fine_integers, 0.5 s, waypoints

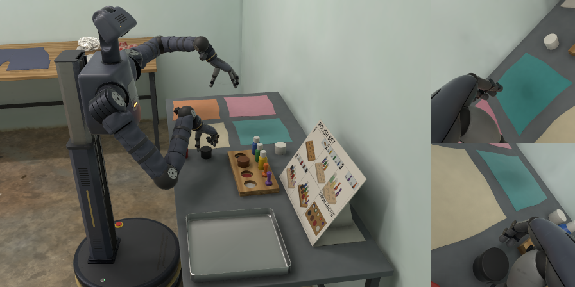R 407 58 57, 0 0 -100, 79 61 0, 66, tips 15 7 124, 23 88 125, 6 88 125, -10 41 66, -21 39 59. L 489 310 242, 0 0 -100, -100 8 0, 96, tips 15 12 123, 21 -106 124, 4 -106 125, -13 -107 122, -28 -104 102. Base. Camera 473 -1658 1070, -1 86 -50, 100 1 -1
40666,5820,5652,-13795,-28217,59,6594,1480,724,12435,2341,8812,12550,597,8825,12546,-977,4050,6584,-2096,3876,5938,48865,31024,24203,21261,-23118,-40,9600,1502,1198,12309,2111,-10565,12424,399,-10619,12530,-1256,-10691,12154,-2815,-10436,10223,0,0,0

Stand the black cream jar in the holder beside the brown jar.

40707,5733,3908,-13808,-28219,27,6353,1507,723,12436,2341,8512,12550,597,8525,12547,-975,4031,6655,-2091,3975,5954,48873,31020,24203,21262,-23117,-42,9600,1502,1195,12310,2112,-10564,12425,399,-10617,12530,-1257,-10691,12154,-2815,-10435,10223,-8,-1,-3
